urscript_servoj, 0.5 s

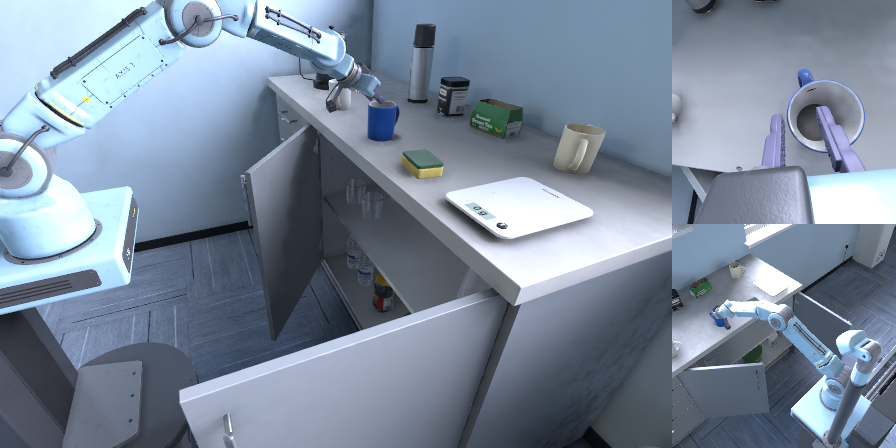R joints -7 53 11 60 -28 21 11, 850 166 980, 75 16 -64, 20 -98 0, 33. Torso joints 471. Base. Camera 370 -764 1223, 31 78 -54, 93 -37 -1
servoj([-0.1214, 0.9313, 0.1897, 1.0507, -0.4933, 0.3629, 0.1947])
rq_move(138)
set_torso([0.471])
set_base([0.000, 0.000, 0.0000])

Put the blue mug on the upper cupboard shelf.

servoj([-0.1265, 0.9984, 0.1758, 0.9977, -0.4872, 0.3169, 0.2121])
